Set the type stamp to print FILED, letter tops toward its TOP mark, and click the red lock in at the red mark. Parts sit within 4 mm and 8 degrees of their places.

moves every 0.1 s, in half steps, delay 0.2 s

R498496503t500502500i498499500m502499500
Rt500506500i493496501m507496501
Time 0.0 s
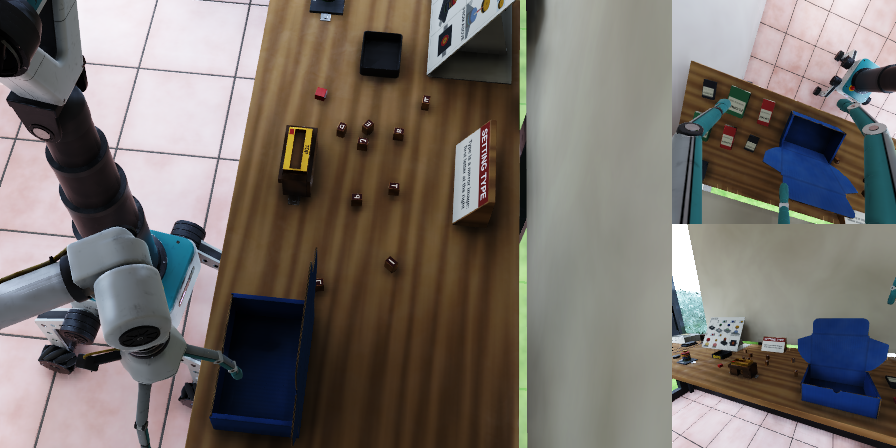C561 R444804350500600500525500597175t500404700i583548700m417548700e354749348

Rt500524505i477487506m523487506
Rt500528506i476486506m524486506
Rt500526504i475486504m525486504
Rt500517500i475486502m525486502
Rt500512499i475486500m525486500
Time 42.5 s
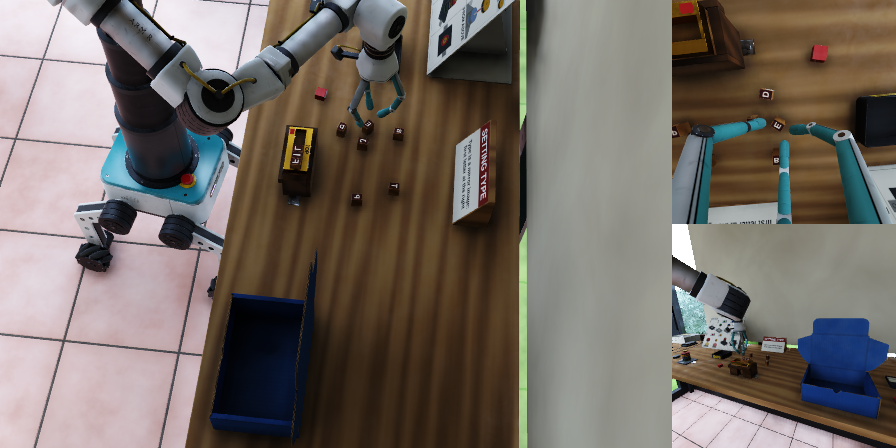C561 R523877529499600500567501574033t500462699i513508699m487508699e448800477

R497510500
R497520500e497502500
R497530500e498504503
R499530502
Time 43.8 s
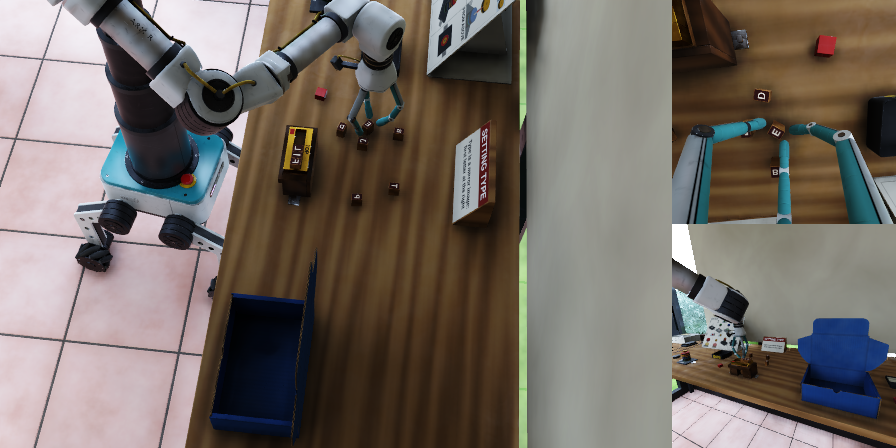C561 R523885529500600500567500574032t500463699i513508699m487508699e447802479

Rt500503500
Rt500505500i497498499m503498499
Rt500507500i496497499m504498499
Rt500508500m505497499
Rt500508499i496495499m505496499
Rt500507497i496494497m505494498
Rt500507496i496493496m505493497
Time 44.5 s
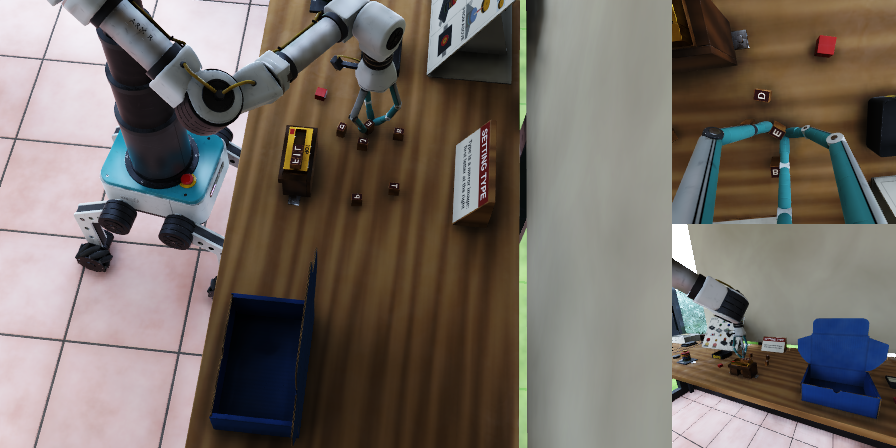C561 R523885529500600500567500574015t500473701i506505700m494505700e447802479

hold
hold
hold
R491476496500506500500
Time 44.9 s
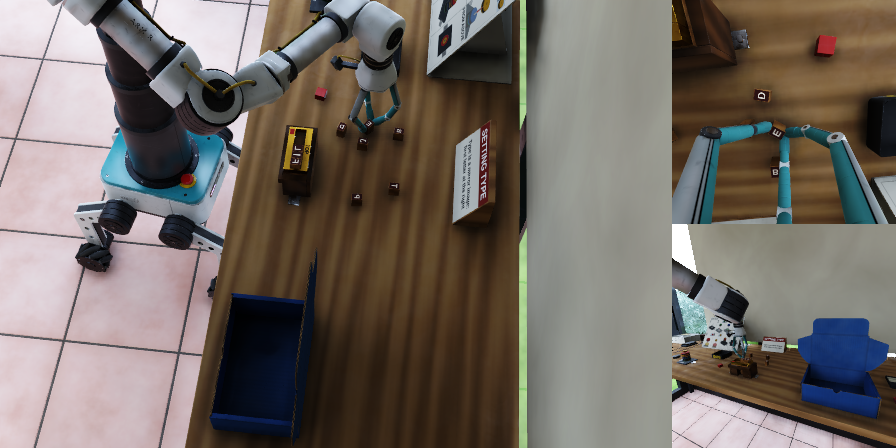C561 R523885529500600500567500574014t500473699i506503699m495504700e447802479

R481454489500514503500
R460432473499530504500
R441422462500546507500
R423420446499560512500
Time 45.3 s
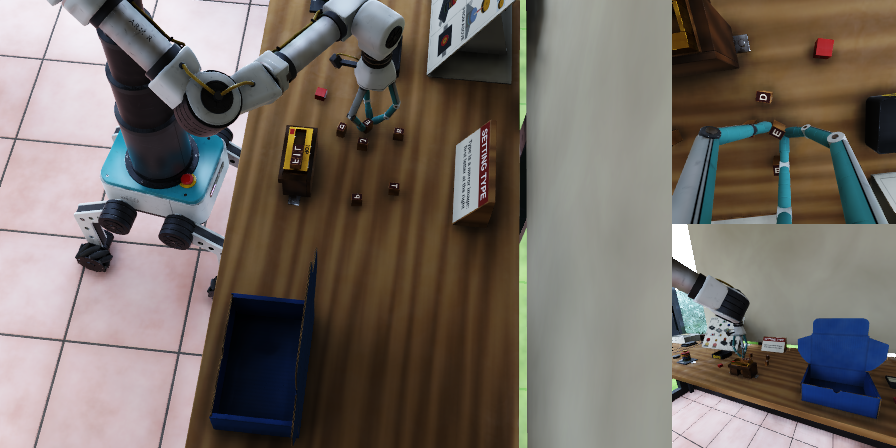C561 R522882529500600500569500572014t500473699i506503699m495503700e446801477

R412422438498570513500
R404430432495576516500e442484430
R402438431494578515500e443464421
R405452433493574517500e443460426
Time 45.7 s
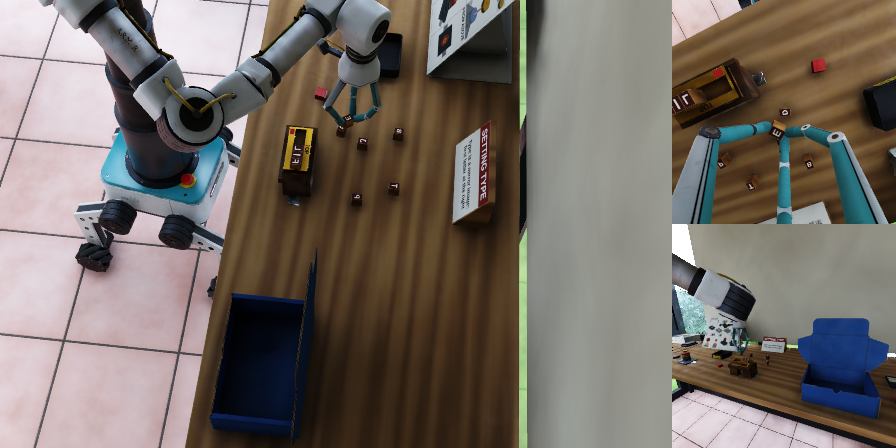C561 R510869520495600501588504547014t500473699i506503699m495503700e439800467

R415468440492568514500e447458434
R435490457493552512500e459464450
R456508473494534508500e470476466
R477512488498518506500
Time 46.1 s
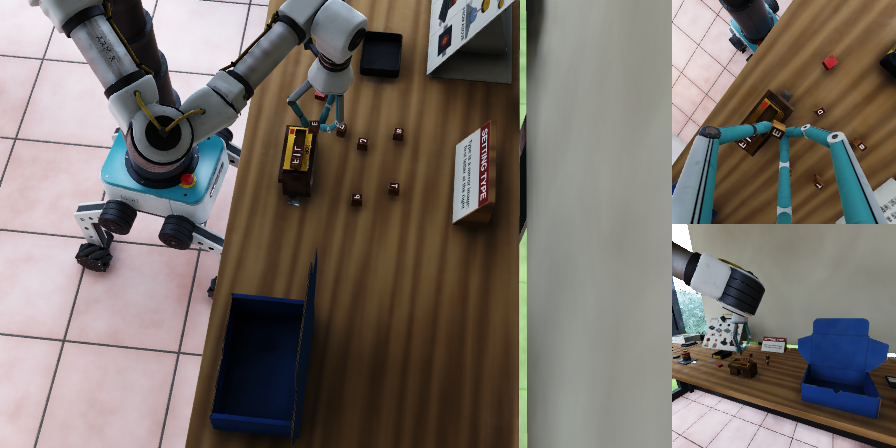C561 R493860508487599501599513504014t500473699i506503699m495503700e429794454

hold
hold
hold
hold
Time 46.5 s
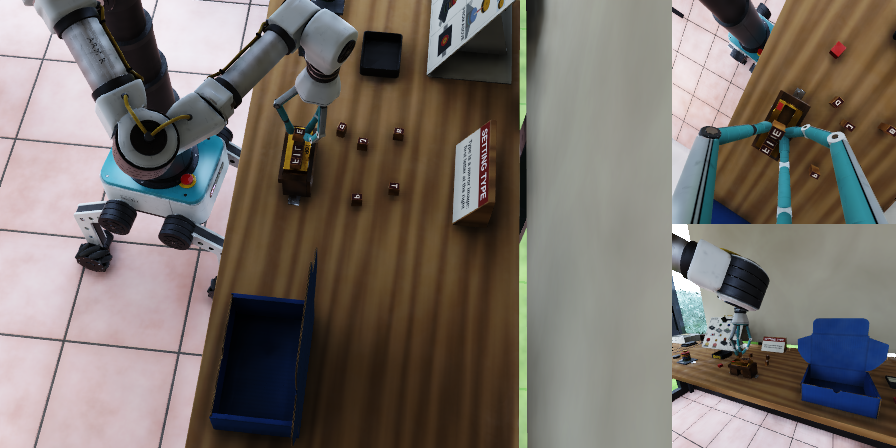C561 R488862504483599502598517488014t500473699i506503699m495503700e425791450

R499506502498500499500
R499514502497500498500
R497520500
R497518500
R500512500498500499500
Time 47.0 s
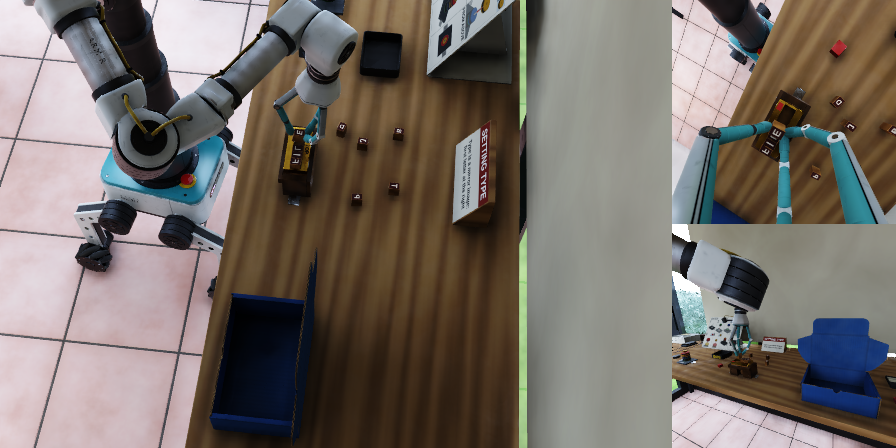C561 R488863504483599501598517488014t500473699i506503699m495503700e425792450

R500508503
R500506503
R500502503
R502500501500500497500
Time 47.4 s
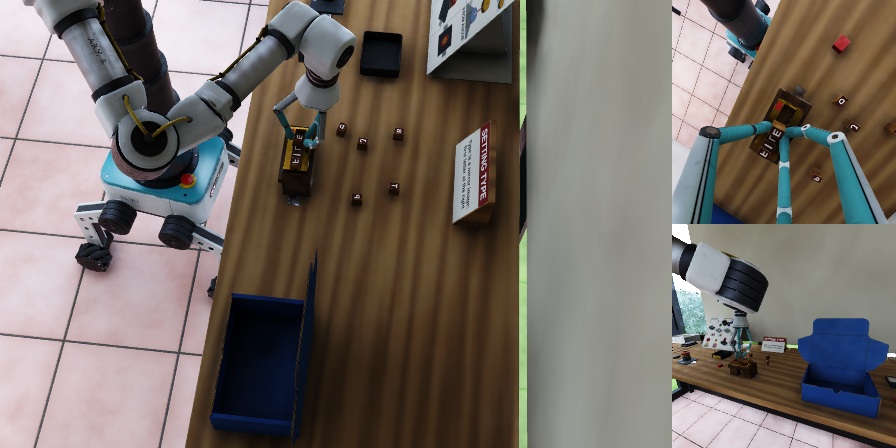C561 R488866504484599500598516488014t500473699i506503699m495503700e425793450

R502498501498500493500
R499498502498500489500
R493500502498500486500
R490502503497500483500
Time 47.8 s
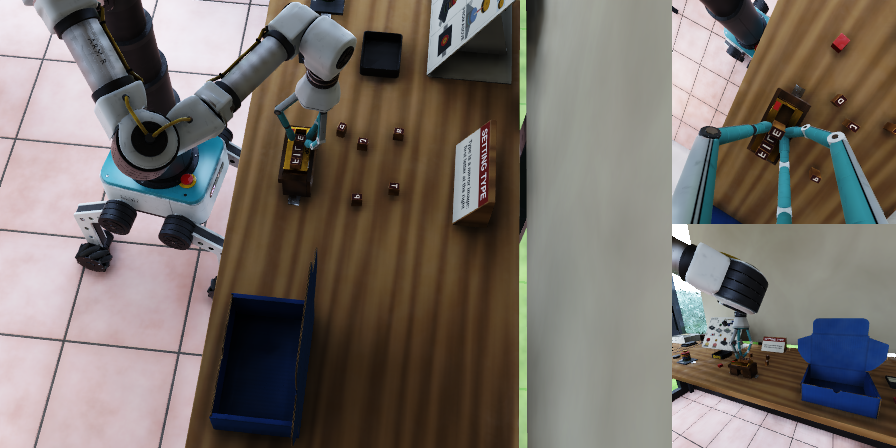C561 R488866504485599500598515488014t500473699i506503699m495503700e424793450

R490502503499500482500
R490502503499500484500
R490504503499500487500
R493506500499500492500
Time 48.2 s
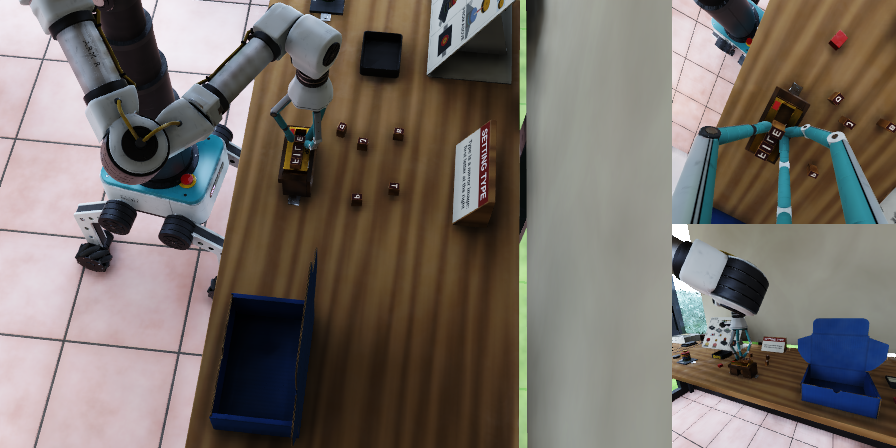C561 R488867504494600499599505487014t500472699i506503699m495503699e420794448

R496506499499500494500
R496504499
hold
hold
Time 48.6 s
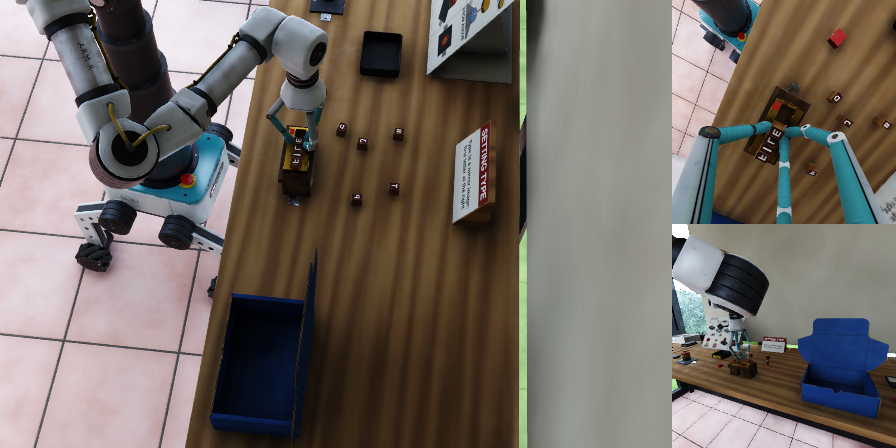C561 R487868503500600498599499488014t500472699i506503699m495503699e416794447

hold
Rt500485500i509505500m488507500
Rt500483500i512507500m490506499
R499498502t500482500i512507499m490506498
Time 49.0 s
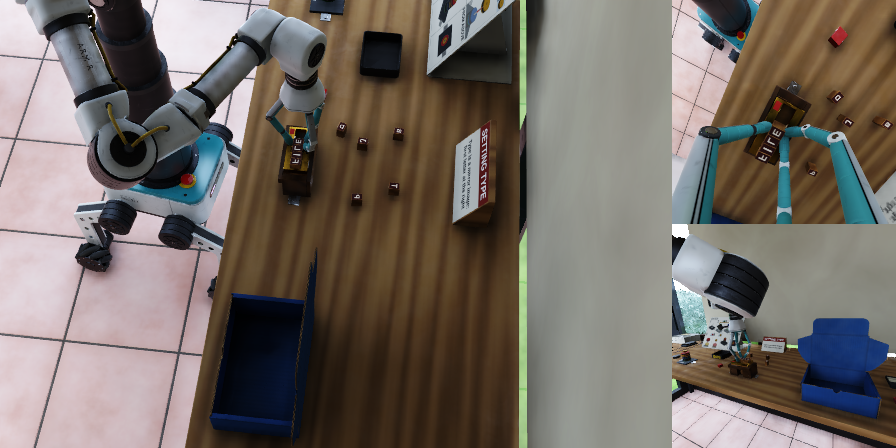C561 R487868503501600498599499487015t500472699i507503699m495503699e416794446

Rt500498500i503502500m496502500
Rt500505501i497499501m500500501
Rt500507501m502498502
Ri497499501
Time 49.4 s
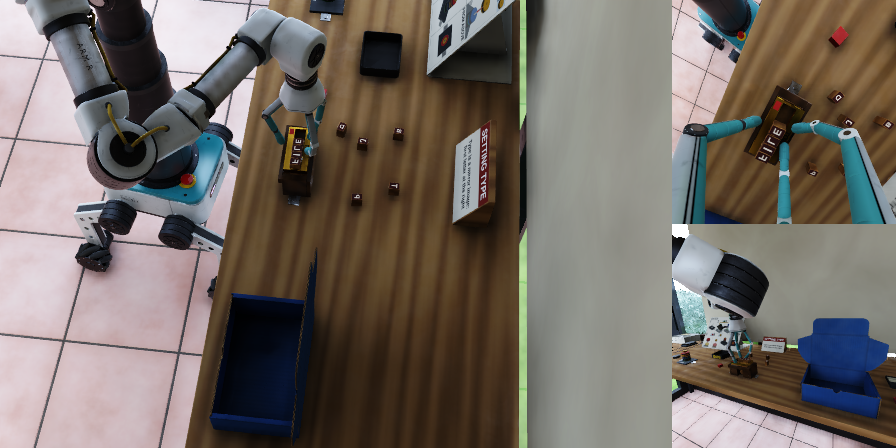C561 R487869503501600498599499487042t500456699i517509698m484510698e416794446

Rt500502500
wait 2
R503482510498488499500
R511468518500476500500
R524466532500456500500
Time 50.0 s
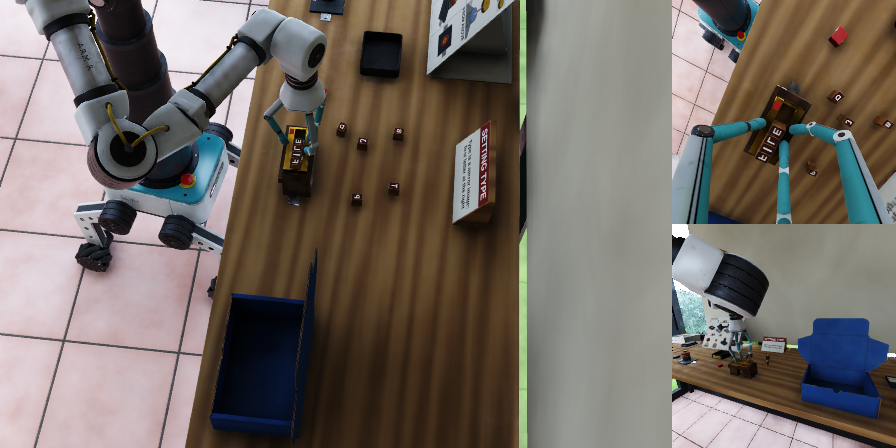C561 R487869503501600498599499487034t500462699i514508700m487508700e416794446

R534474542500440500500
R541488552499426502500
R544498555499418502500
R543508559500414503500
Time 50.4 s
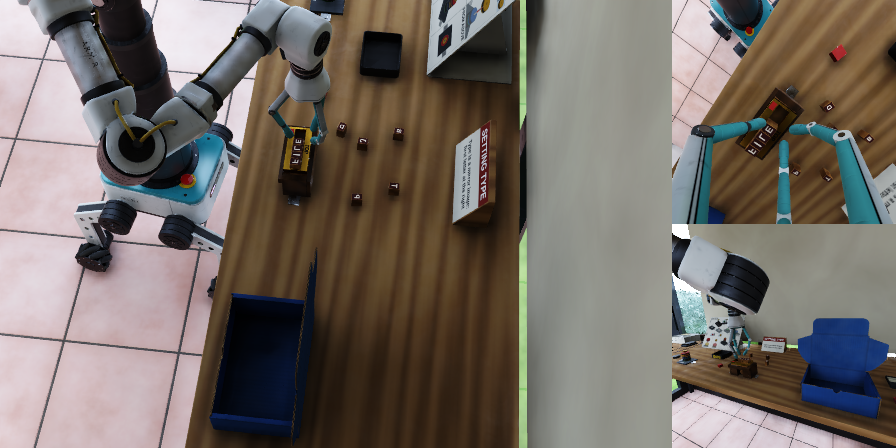C561 R490864507501600499600499509034t500462699i514508700m487508700e421793448

R545514560502414501500
R545524560502414501500e554494537
R545532557500416500500e553494539
R541540552501422498500
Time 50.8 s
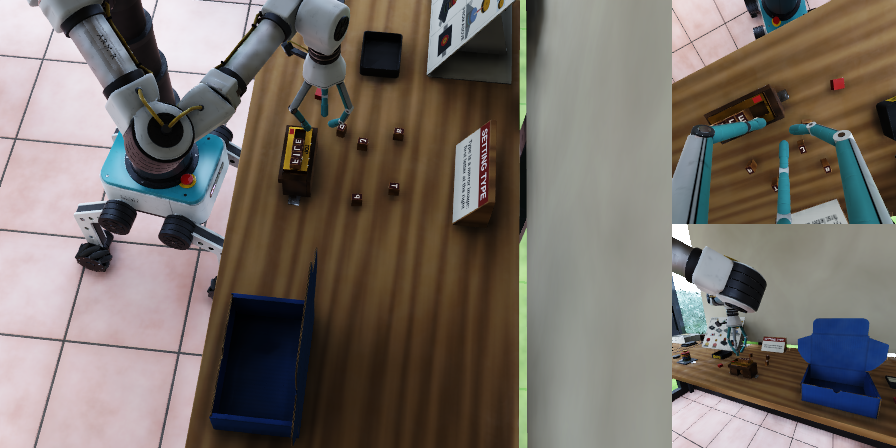C561 R498865517500600499583500556034t500462699i514508700m487508700e431792455

R536546546501432498500
R525544533501450498500
R515538521500470500500
R505524511500486500500
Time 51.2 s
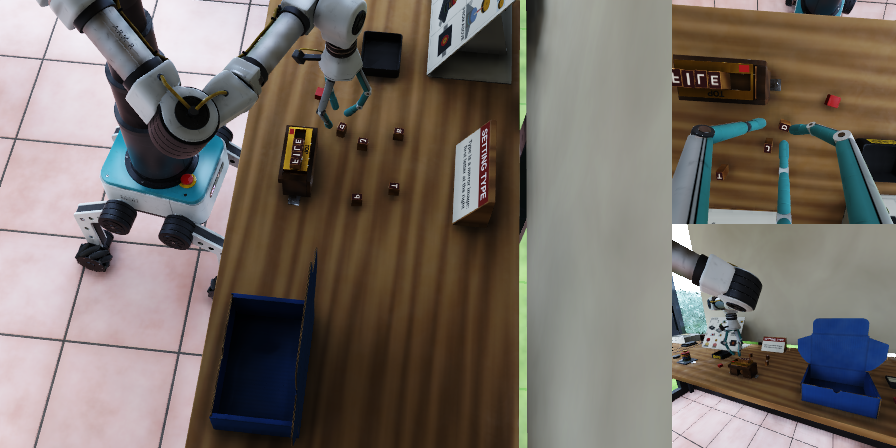C561 R506872526500600500549500587034t500462699i514508700m487508700e440792462

R501512506
hold
hold
hold
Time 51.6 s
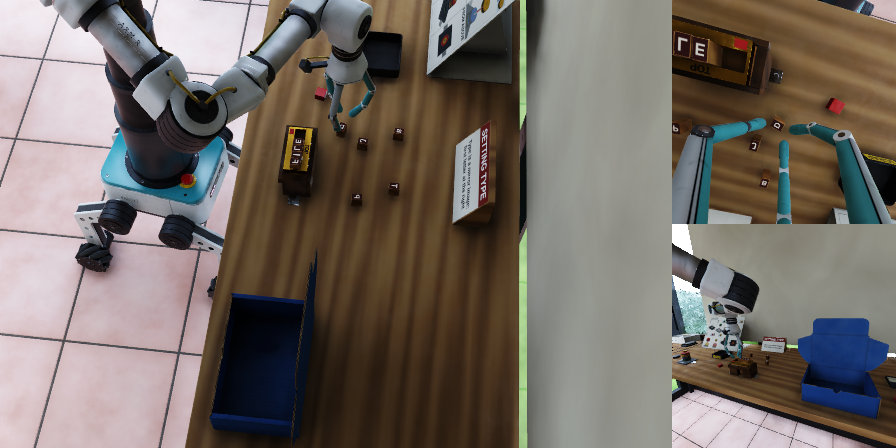C561 R508877528500600500536500593034t500462699i514508700m487508700e442794465

R499510502
R499522502
R496532502
R499532502
R499526502
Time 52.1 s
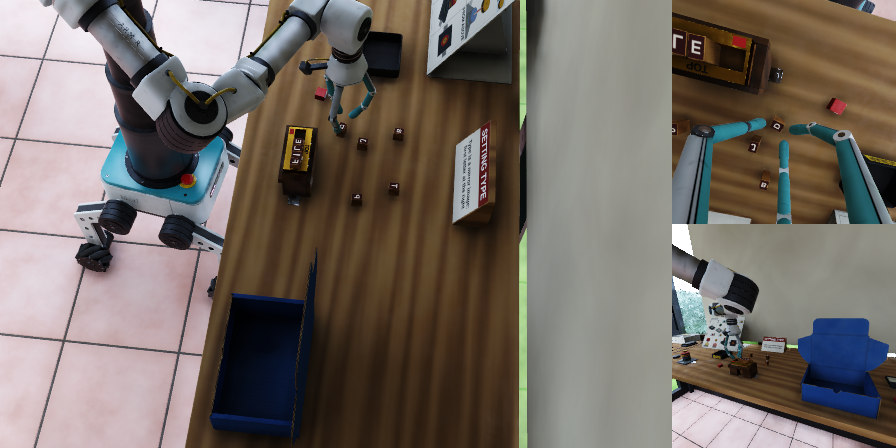C561 R508878528500600500536500593034t500462699i514508700m487508700e442794465

R499518502
R499510502
hold
hold
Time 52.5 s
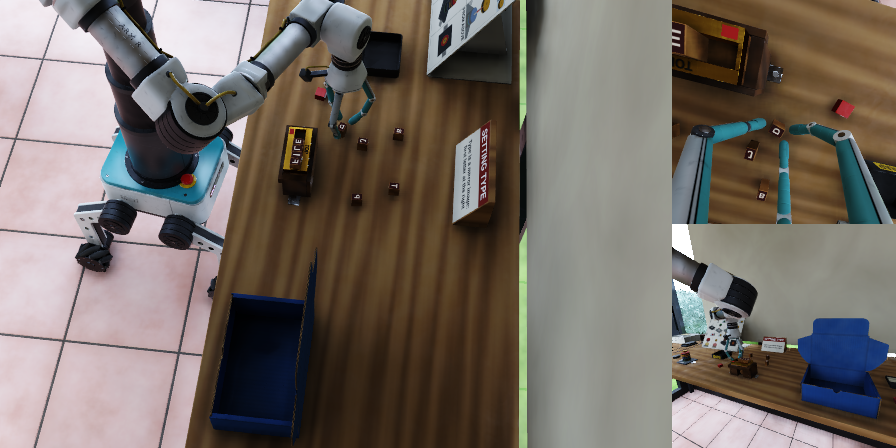C561 R508884528500600500537500593034t500462699i514508700m487508700e441797466

hold
Rt500511500i492495500m508496500
hold
hold
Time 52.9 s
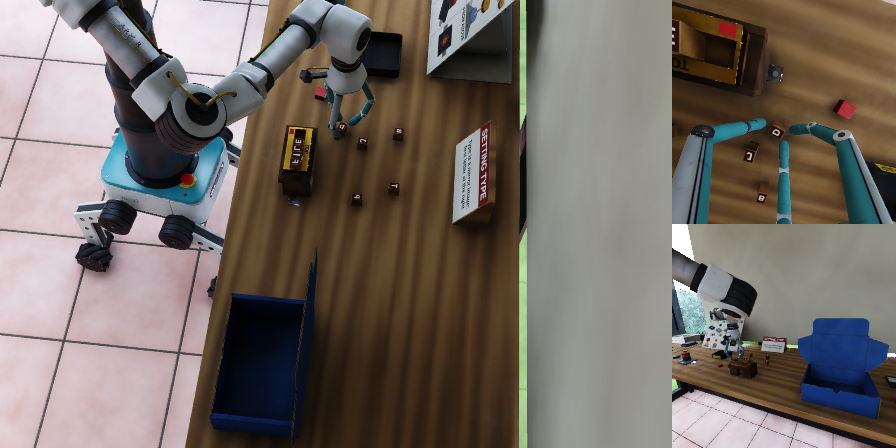C561 R508885528500600500537500593033t500463699i513508700m487507700e441797467

Rt500503500
Rt500504500i497498499m502497499
Rt500506500i496497499m503496499
Rt500507499i495496498m503495498
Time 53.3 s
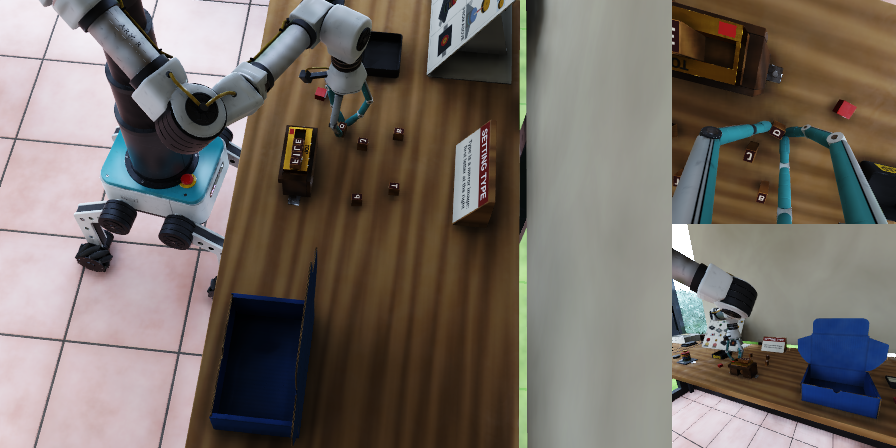C561 R508885528500600500537500593017t500472700i507504700m494505700e441797467

Rt500507499m503495498
Rt500508497i496495497m504494497
Rm504494497
hold
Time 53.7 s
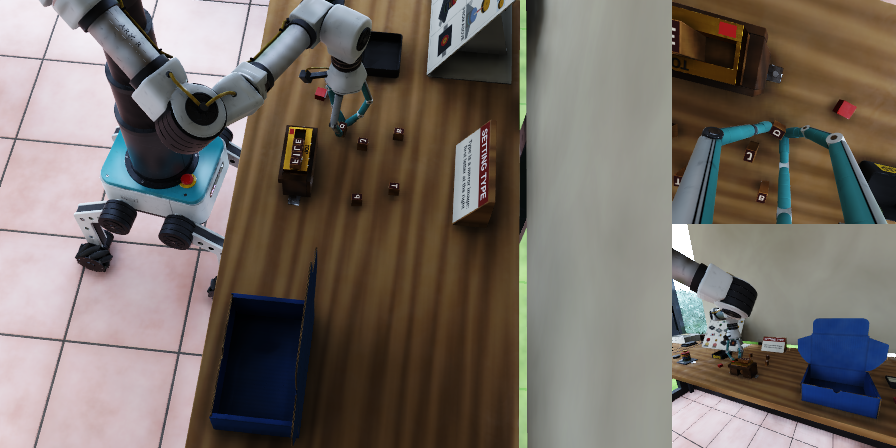C561 R508885528500600500537500593015t500473700i505504700m494504700e441797466

hold
hold
R496476499500506500500
R491452496499514502500
R483424485499532504500
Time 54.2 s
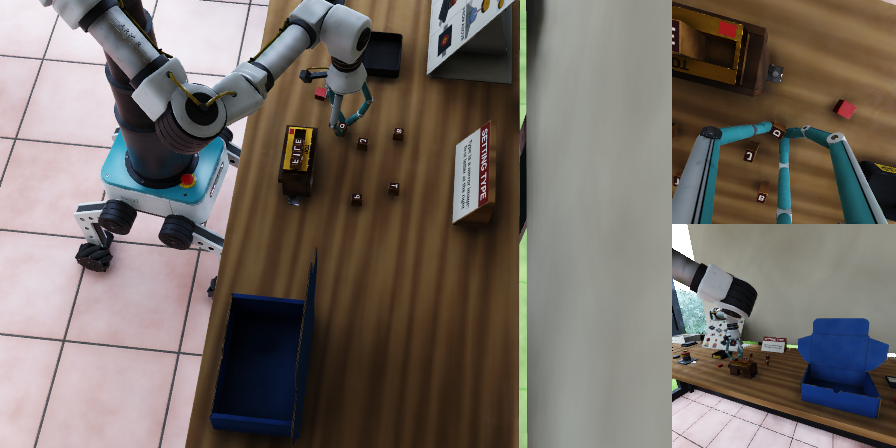C561 R508885528500600500537500593014t500473699i505504699m494504699e441797467

R472410474500552507500
R464408464497570510500
R456414458496582512500e475472459
R455424457495588514500
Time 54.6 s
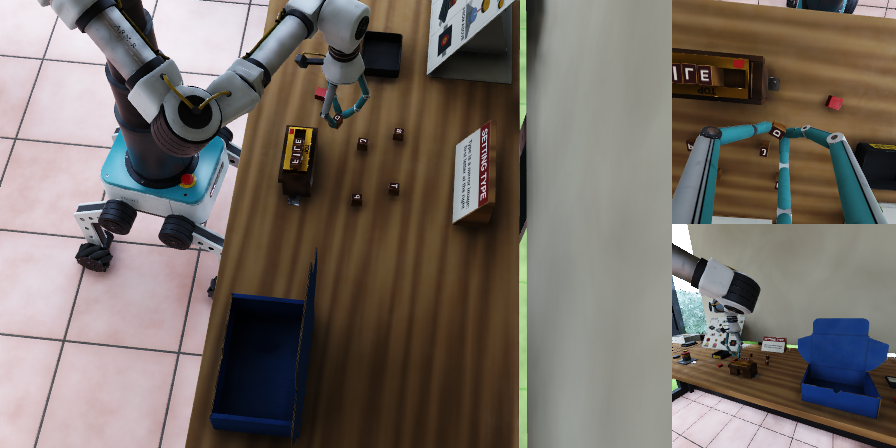C561 R504873525498600501555501583014t500473699i505504699m494504699e440794463

R453436456493590512500
R454450454492590514500
R453464456491590513500
R458482459491584513500
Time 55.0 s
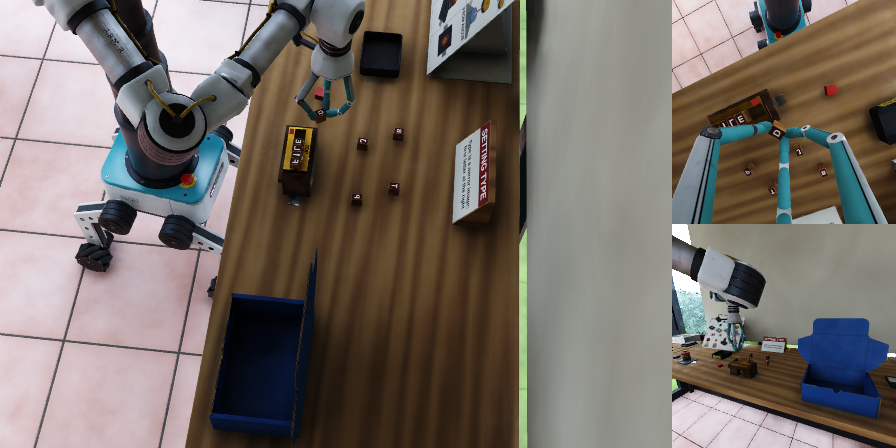C561 R497860517491600501589508545014t500473699i505504699m494504699e435790456

R462502464490572510500
R473520476491550509500
R483528485494530505500
R494524495498514503500
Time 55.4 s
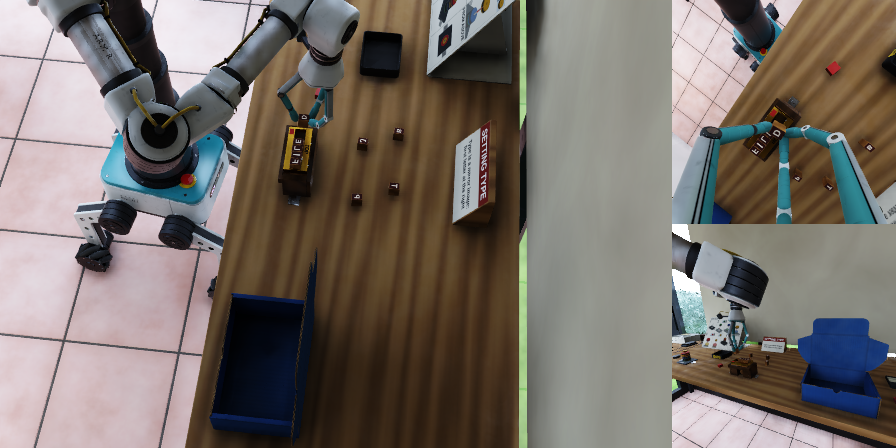C561 R489858510485599501599515498014t500473699i505504699m494504699e430790452

R497512500
hold
hold
R498498503498500499500
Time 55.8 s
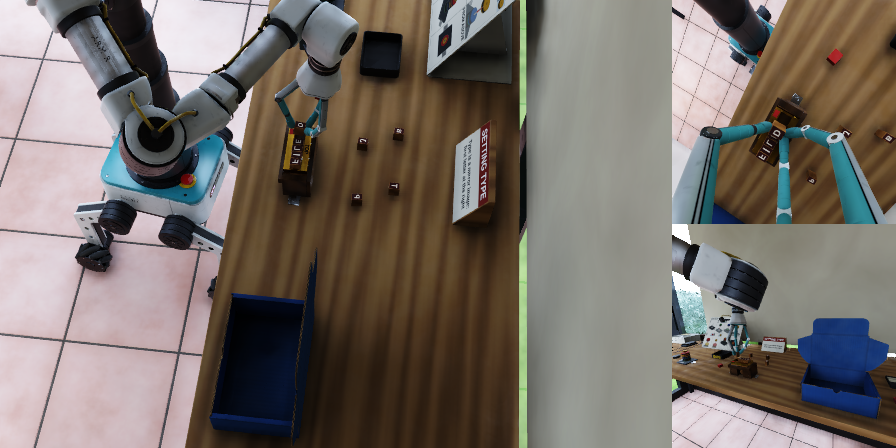C561 R488862508483599501598517489014t500473699i505504699m494504699e428792452

hold
hold
hold
R499506502
R497514500
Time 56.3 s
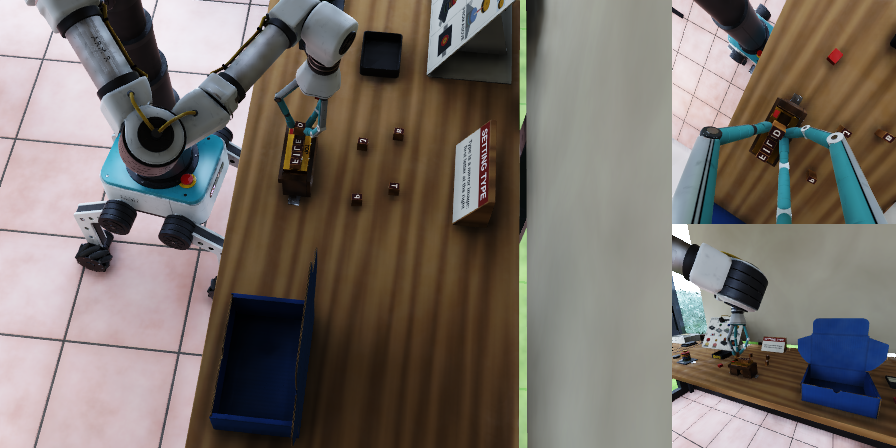C561 R488862508483599501598517489014t500473699i505504699m494504699e428792452

R497520500
R497518500
R499514502
R499508502
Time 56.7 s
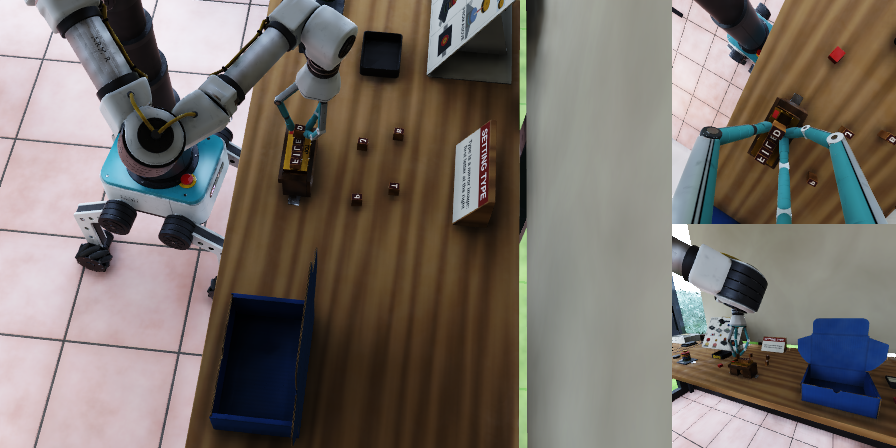C561 R488864508483599501598517489014t500473699i505504699m494504699e427792452

R500504503
R502502501
R503500502500500497500
R500500503500502493500
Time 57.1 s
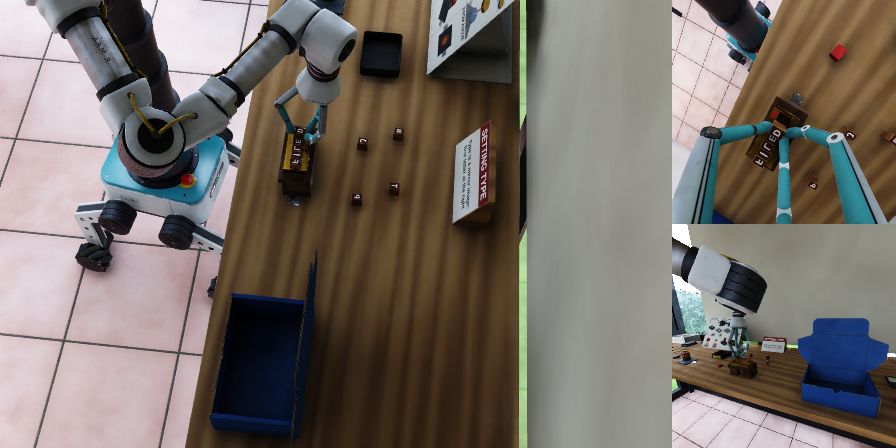C561 R488866508483599501598517489014t500473699i505504699m494504699e427793452

R498500503498502489500
R493500502498500486500
R492500501497500483500e473496480
R490502503499500482500
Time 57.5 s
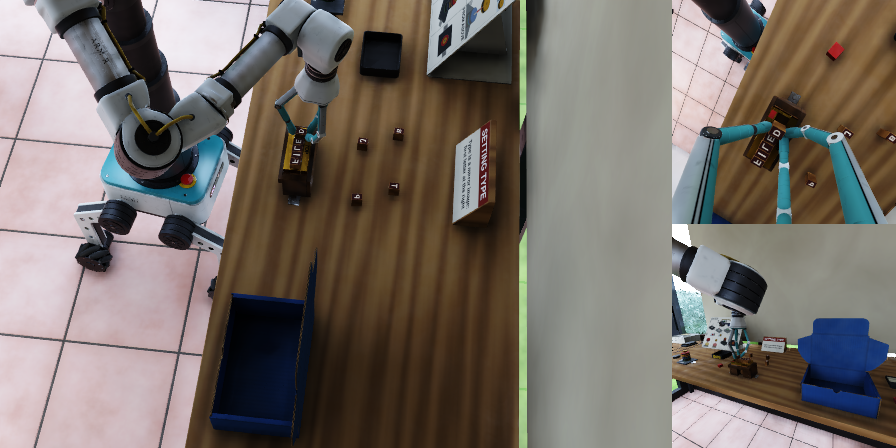C561 R488867508487599500598513488014t500473699i505504699m494503699e426794451

R490502503499500484500
R492504501499500487500
R493506500499500492500
R494506498499500494500
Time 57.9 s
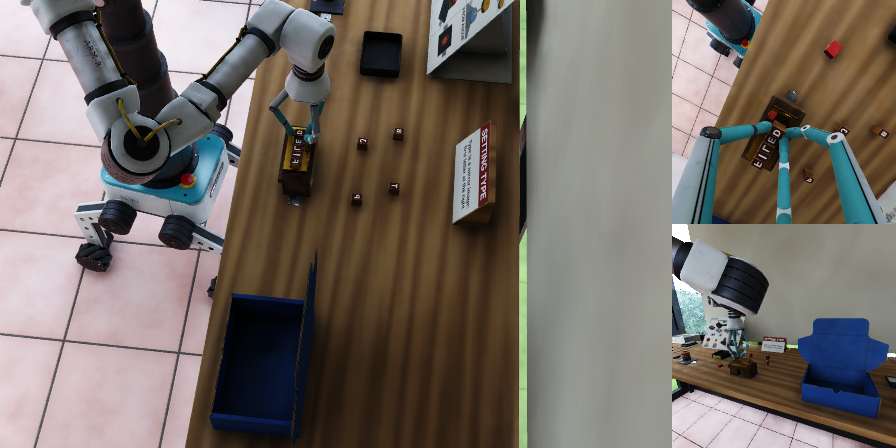C561 R488867508497600500599503488014t500473699i505504699m494503699e421794449

hold
hold
hold
Rt500489500i509505500m493504500
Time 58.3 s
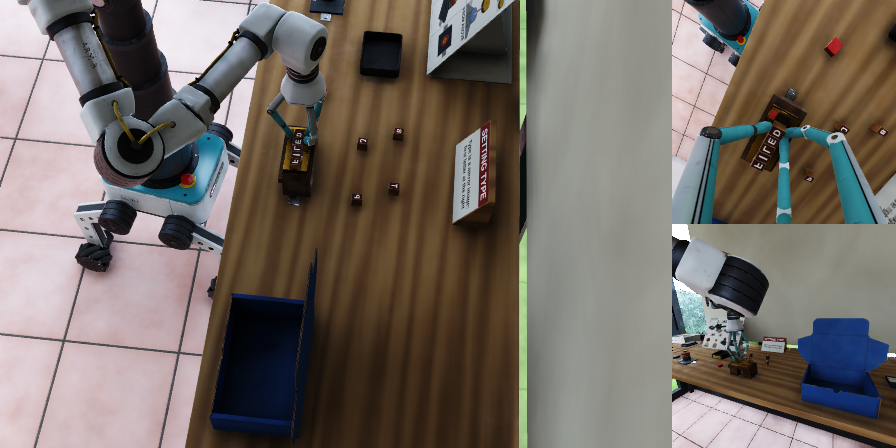C561 R487868507500600499599500488014t500473699i505504699m494504699e418794447

Rt500483500i511507499m488507500
Rt500482500i511506499m488507500
Rt500495500i505503500m494503500
Rt500504500i499499501m502499500
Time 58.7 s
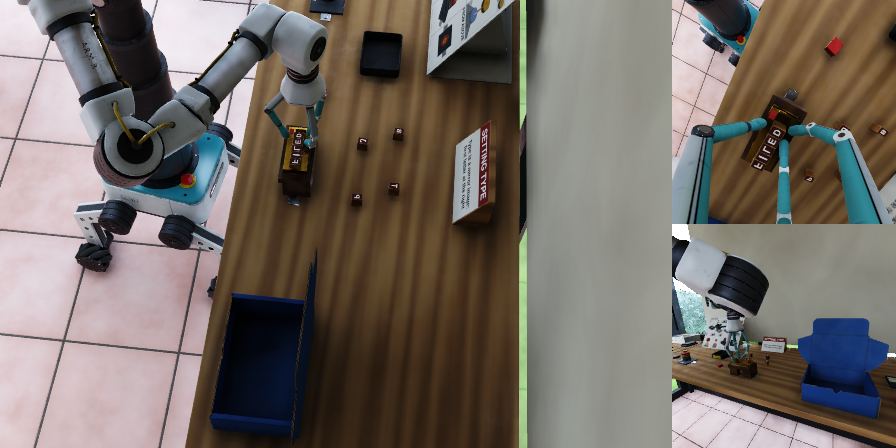C561 R487868507500600499599500488037t500459699i514509698m486508699e418794447

Rt500507501m504498501
Rt500504500i497498501
Rt500502500
Rm501499500
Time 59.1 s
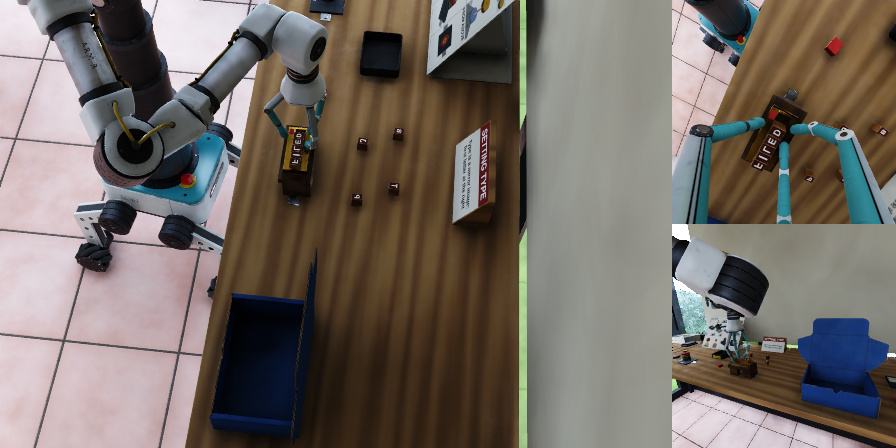C561 R487868507500600499599500488036t500461700i515509699m486509699e418794447

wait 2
R499484502
R499468502
R499460502
R498464503
R498476503
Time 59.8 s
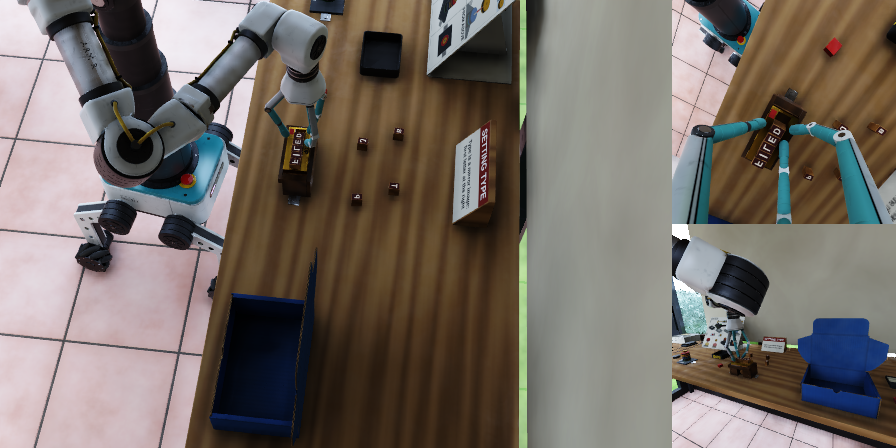C561 R487866507500600499599499488033t500462699i513508699m487508700e418793447

hold
hold
hold
Rt500513500i510505500m490506500
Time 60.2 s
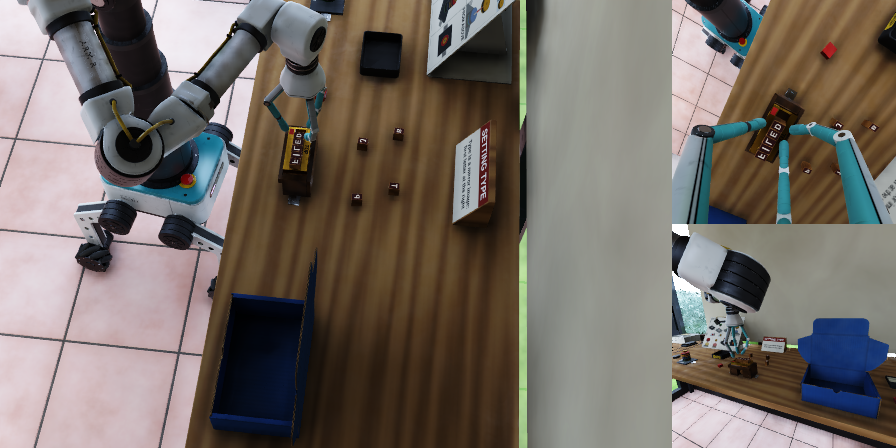C561 R487862507500600499599500488033t500462699i513508699m487508700e419792446

Rt500516500
Rt500526493
Rt500526492
Rt500525491
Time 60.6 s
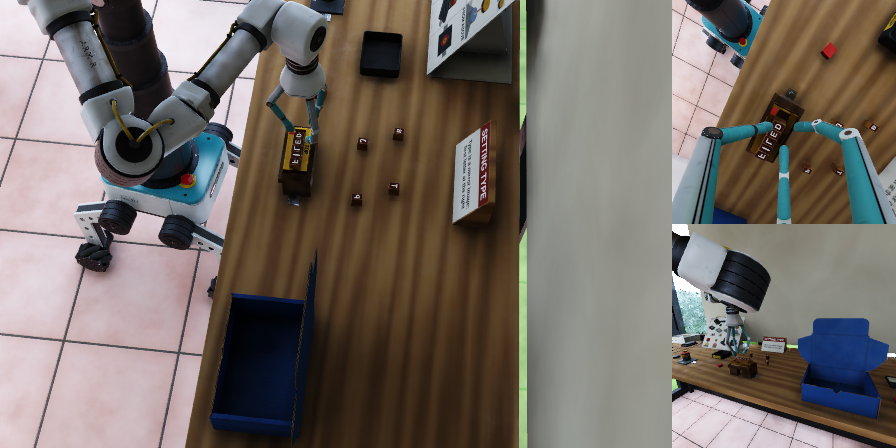C561 R487862507500600499599500488037t500477699i522513700m478513700e419792446

Rt500523489
Rt500523487
Rt500521486
Rt500520484
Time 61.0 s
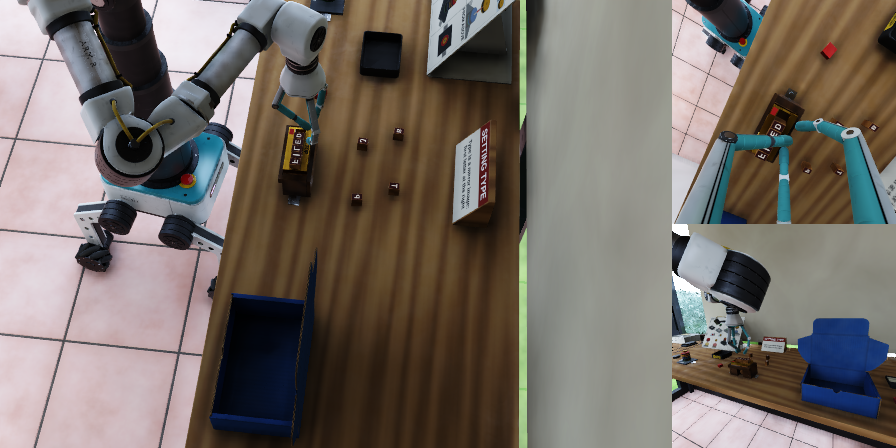C561 R487862507500600499599500488028t500508687i523513700m477513700e419792446

Rt500518486
Rt500515489
Rt500513491
Rt500512490
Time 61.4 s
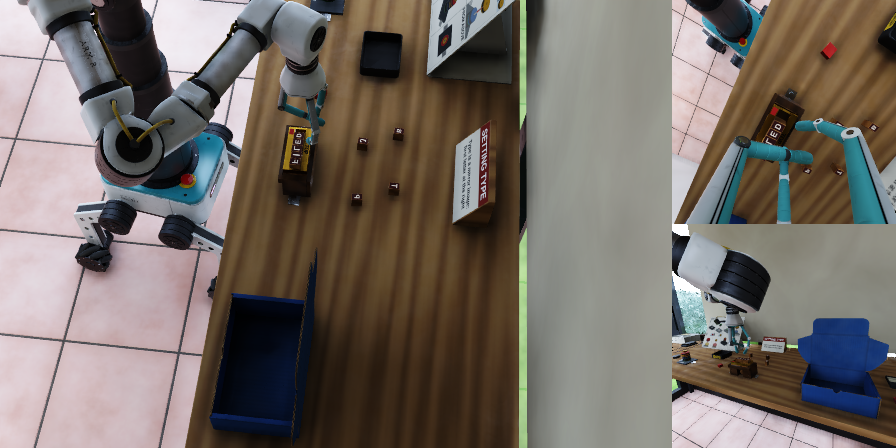C561 R487862507500600499599500488049t500539665i523513700m477513700e419792446

Rt500508493
R500500507504494498500
R501504516508482496500
R502510528516466492500
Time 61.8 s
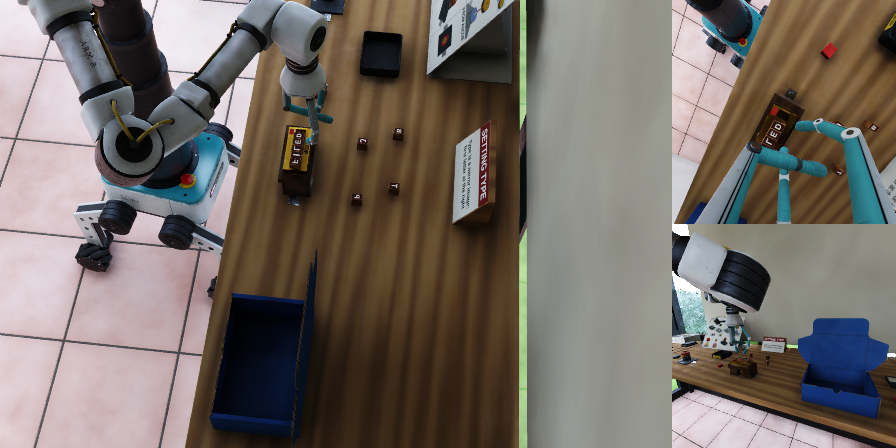C561 R487862507500600499599500488058t500553654i523513700m477513700e419792446

R503516540524452488500
R503522550530442482500
R504524555534436478500
R505526558533432472500
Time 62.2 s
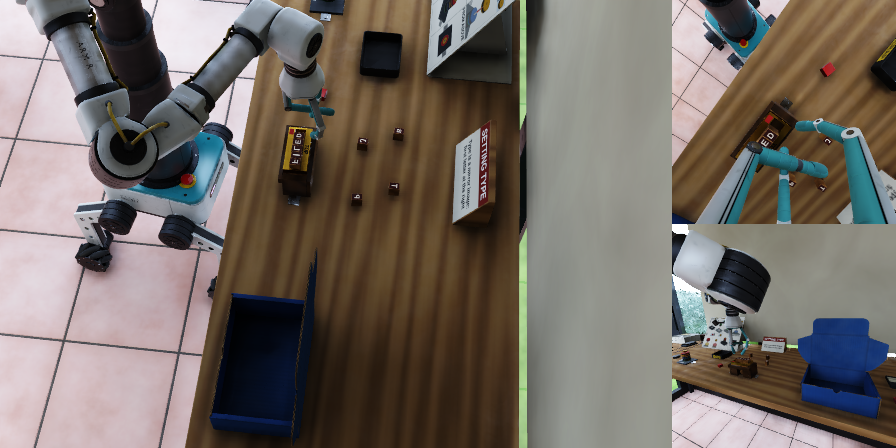C561 R488864513504599510599495509059t500553654i523513700m477513700e417792445

R505528558531432468500
R506530559532432464500
R506534559530434460500e468508494
R507536558527436456500
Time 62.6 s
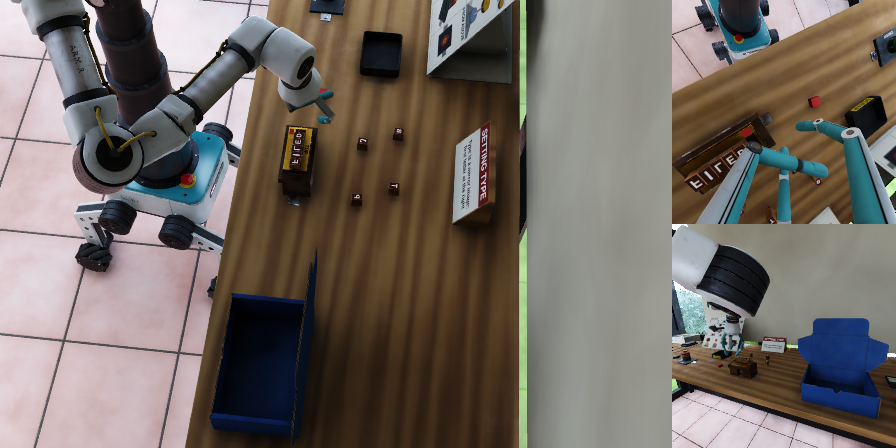C561 R489869524511594532586475544059t500553654i523513700m477513700e411794444

R506538559527440453500
R506538556525444452500
R504540552523450452500
R504538542518460459500
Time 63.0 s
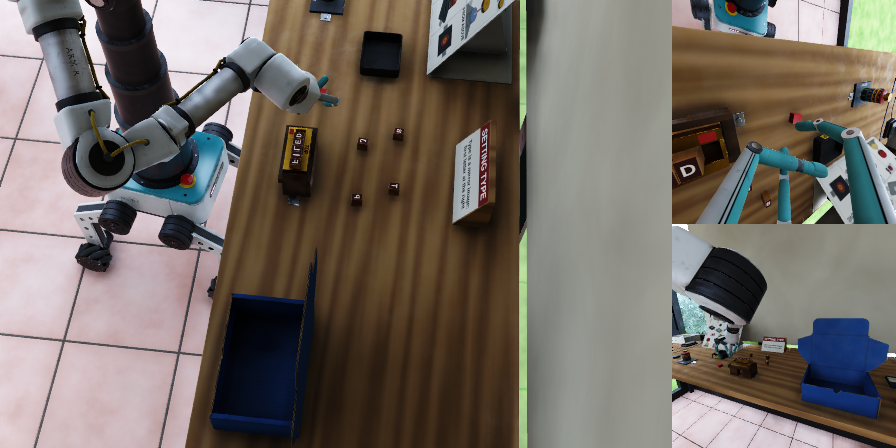C561 R491875535518583553555447564059t500553654i523513700m477513700e406796444

R504534532514472468500
R502526521508482479500
hold
hold
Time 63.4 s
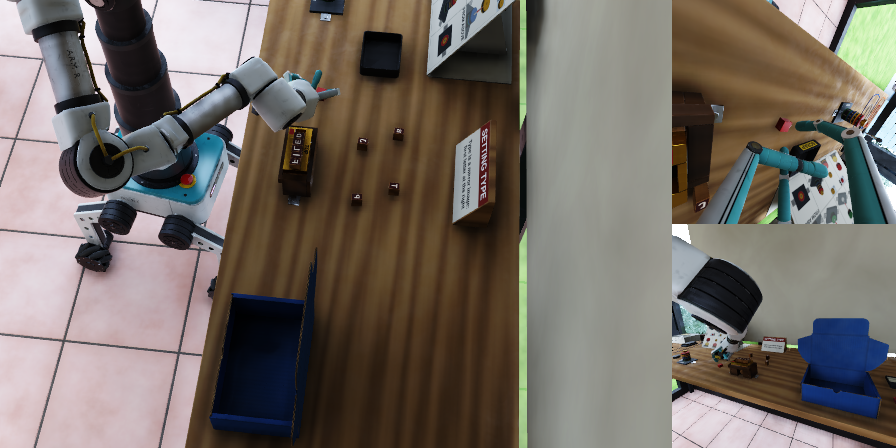C561 R492881542522572566526431567059t500553654i523513700m477513700e404800445

hold
hold
R499512509
R501524513
R503534517
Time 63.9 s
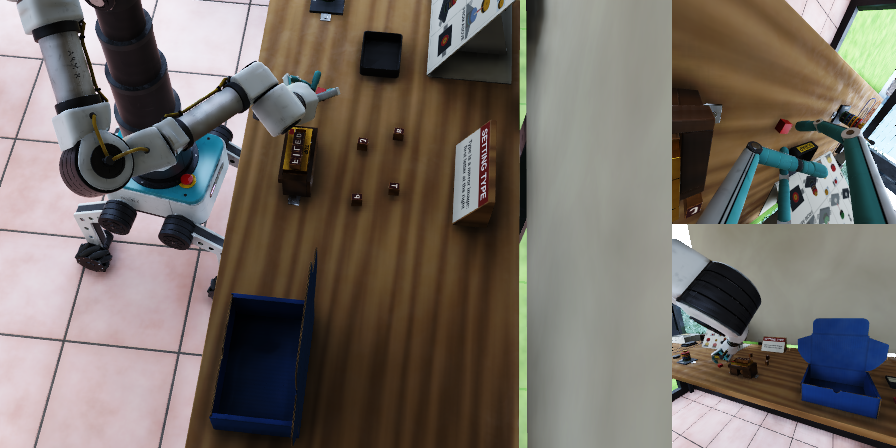C561 R492882543522570567522429567059t500553654i523513700m477513700e404801446

R504534515
R502530514
R502520511
R501512506
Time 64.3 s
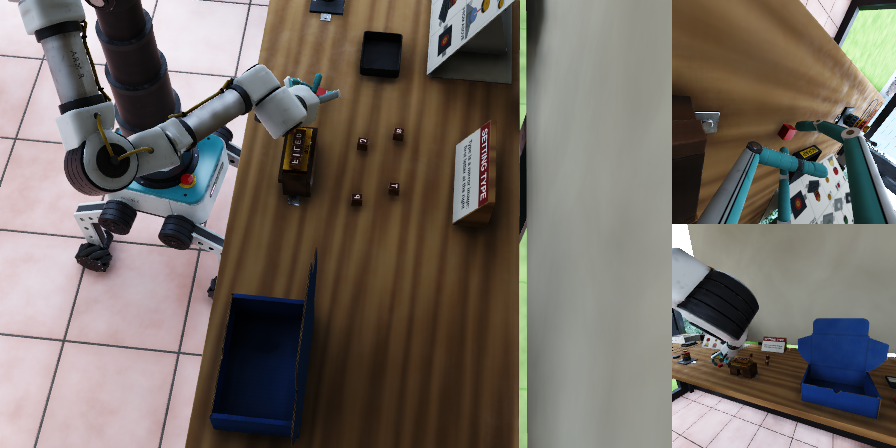C561 R493887545522570567522429567059t500553654i523513700m477513700e405804448

R499504504
hold
hold
hold
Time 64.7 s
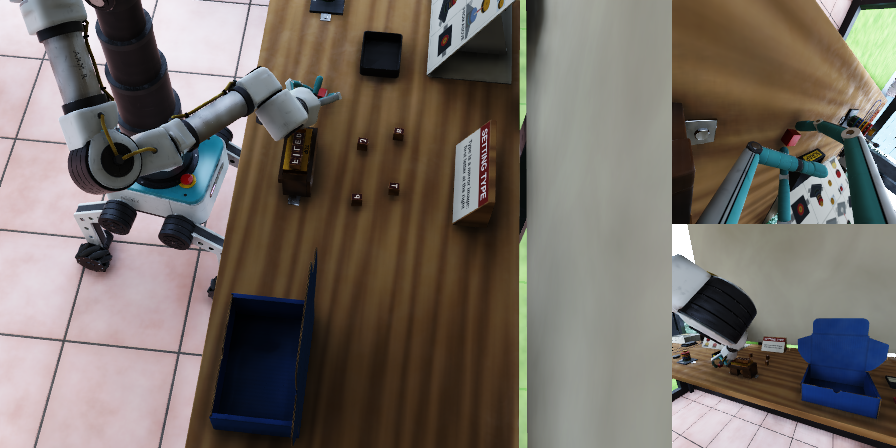C561 R493890546522571567522429567059t500553654i523513700m477513700e406806450

Ri492496500m508495500
hold
hold
hold
Ri497498499m502499499
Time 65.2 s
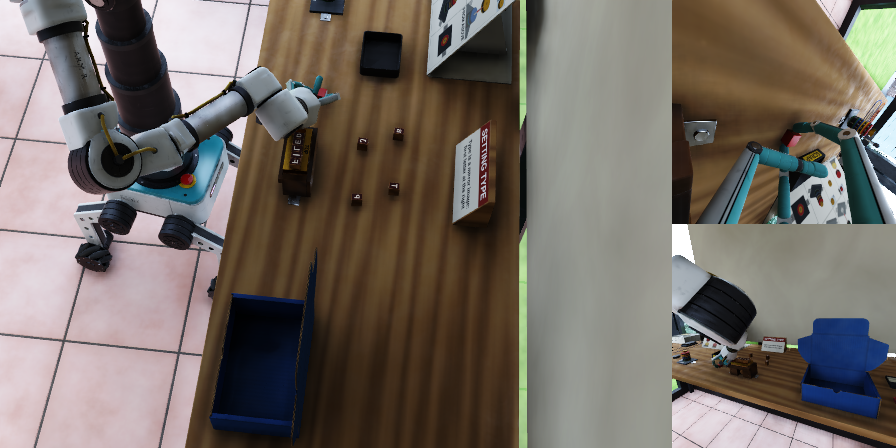C561 R493890546522571567522429567049t500553654i517510700m483510700e406806450

Ri496498499m503499499
Ri495497499m504499499
Ri494497499m505499499
hold
R499498502i494498499m506499499
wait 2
R497476498489498502500
R494452491478496503500
R494430481458492506500
